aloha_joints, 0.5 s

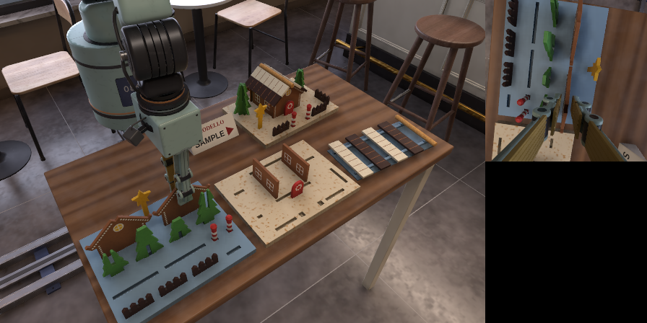R joints 10 39 107 -1 34 -101, 759 -133 101, -1 0 -100, -100 -2 1, 22. Torso joints 152. Base. Camera 1289 -323 723, -59 40 -70, 57 82 -1
[0.178, 0.682, 1.871, -0.009, 0.593, -1.758, 0.13, 0.152, 0.000, 0.000, 0.000]

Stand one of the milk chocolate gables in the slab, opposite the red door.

[0.178, 0.683, 1.873, -0.009, 0.589, -1.757, 0.01, 0.152, 0.000, 0.000, 0.000]
